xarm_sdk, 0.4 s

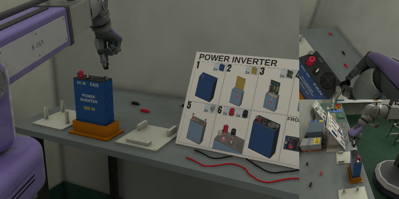R 744 -64 252, 0 0 -100, 100 -6 0, 0, tips 15 38 122, 16 63 122, 7 32 71, -8 28 65, -17 31 56. Base. Camera -546 -453 535, 94 18 -29, 18 -98 -2
arm.set_servo_cartesian([743.9, -64.0, 252.1, 180.0, 0.2, 86.6])
arm.set_gripper_position(0)
arm.move_thumb(15.1, 37.5, 121.7)
arm.move_index(15.8, 62.5, 122.3)
arm.move_middle(6.6, 31.9, 70.6)
arm.move_ring(-7.9, 28.1, 65.0)
arm.move_little(-16.6, 30.7, 56.5)
base.move(0.0, 0.0, 0.0)

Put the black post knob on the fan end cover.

arm.set_servo_cartesian([753.4, 4.5, 243.3, 180.0, -0.1, 84.3])
arm.move_thumb(16.8, 49.8, 117.3)
arm.move_index(17.0, 53.1, 120.4)
arm.move_middle(6.5, 31.6, 71.1)
arm.move_ring(-8.1, 28.4, 63.7)
arm.move_little(-15.9, 30.6, 57.6)
